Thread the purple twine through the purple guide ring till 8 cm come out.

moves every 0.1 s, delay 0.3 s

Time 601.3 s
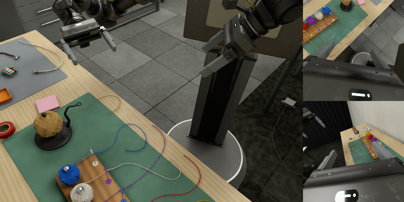C546 R462598389553521418416503446110e451616494 L536591375437577509520505598110e614526319

hold
B500500495
B500500484
B500500467
R499500502 B500500451
B500500439
R499500502 L499500502 B500500431
B500500428
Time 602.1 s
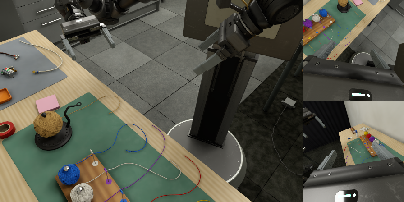C546 R458598399546521414412503453110e455616504 L531591379438577515528505596110e603526317

B500500428
B500500434
B500500443
B500500455
B500500470
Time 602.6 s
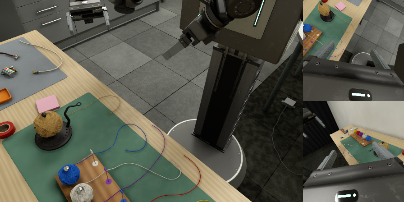C546 R451598432523521405403503477110e475616534 L516591395444577529551505586110e571526316

hold
R501500497 L501500498
hold
hold
hold
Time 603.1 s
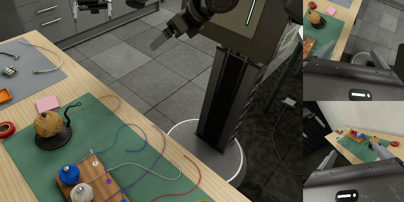C546 R450598445514521403401503486110e483616544 L512591401447577535559505580110e559526318

hold
R498502496501500500460 L499505498499500499460
R495506490502499501460 L498512495498501498460
R490511481503498501460 L495524491497501496460
R486516473504497501460 L493535488496502494460
